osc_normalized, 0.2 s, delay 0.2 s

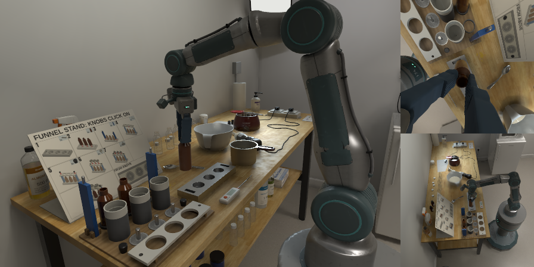R 525 -63 214, 8 -7 -99, 73 -67 11, 21. Base. Camera 29 628 484, 50 -81 -29, -86 -52 -4

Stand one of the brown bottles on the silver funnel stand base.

[-0.039, -0.268, -0.100, 0.000, 0.000, 0.000, 1.00, 0.000, 0.000, 0.000]
